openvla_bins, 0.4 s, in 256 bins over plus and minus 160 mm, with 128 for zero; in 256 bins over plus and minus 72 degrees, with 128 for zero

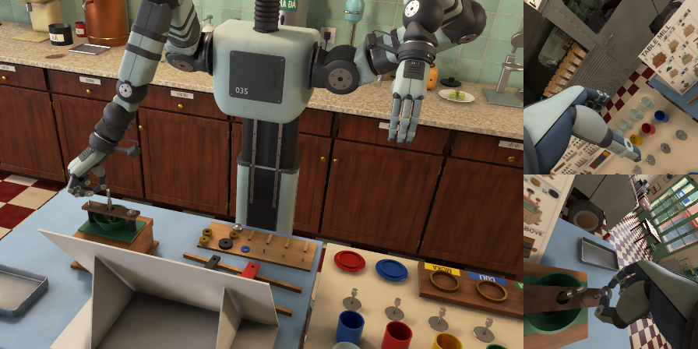R -404 47 1070, -5 86 51, -82 25 -51, 9, tips 15 24 90, 15 53 92, 6 38 53, -8 35 48. L 243 -88 831, -6 86 51, 25 -48 84, 81, tips 13 10 103, 18 -89 104, 3 -89 105, -11 -90 102. Base. Camera 776, 6 -86 -51

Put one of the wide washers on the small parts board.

174 101 128 131 81 99 0 128 128 128 128 128 128 128 128 128 128 129 127 128 128 128 128 128 128 255 128 128 128 128 128 128 128 128 128 128 128 128 128 128 128
